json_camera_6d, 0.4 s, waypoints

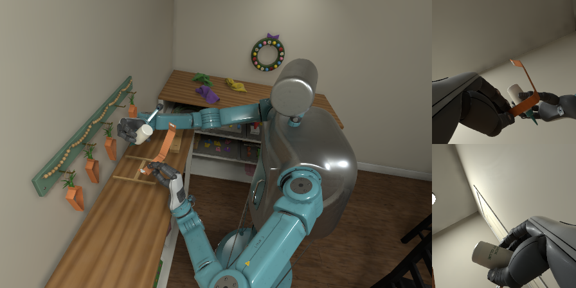R -225 -20 697, 56 48 -68, -71 -15 -69, 27, tips 15 22 125, 21 66 125, 4 62 125. L -191 69 717, -82 -57 12, -38 67 63, 0, tips 16 -41 122, 20 -50 124, 5 -53 123. Base. Camera 825, 14 -77 -62
{"right": {"position": [-0.225, -0.020, 0.697], "rotation": [0.437, -0.863, -0.255, -0.707, -0.154, -0.690], "gripper": 0.027, "thumb": [0.015, 0.022, 0.125], "index": [0.021, 0.066, 0.125], "middle": [0.004, 0.062, 0.125]}, "left": {"position": [-0.191, 0.069, 0.717], "rotation": [0.439, -0.473, 0.764, -0.378, 0.674, 0.635], "gripper": 0.000, "thumb": [0.016, -0.041, 0.122], "index": [0.020, -0.050, 0.124], "middle": [0.005, -0.053, 0.123]}, "base": [0.000, 0.000, 0.000]}

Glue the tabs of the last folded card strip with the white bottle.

{"right": {"position": [-0.265, -0.022, 0.719], "rotation": [0.778, -0.579, -0.243, -0.520, -0.377, -0.767], "gripper": 0.012, "thumb": [0.016, 0.032, 0.123], "index": [0.021, 0.059, 0.124], "middle": [0.004, 0.061, 0.125]}, "left": {"position": [-0.179, 0.083, 0.646], "rotation": [0.439, -0.474, 0.763, -0.380, 0.672, 0.636], "gripper": 0.000, "thumb": [0.027, -0.074, 0.103], "index": [0.019, -0.029, 0.111], "middle": [0.005, -0.045, 0.119]}, "base": [0.000, 0.000, 0.000]}
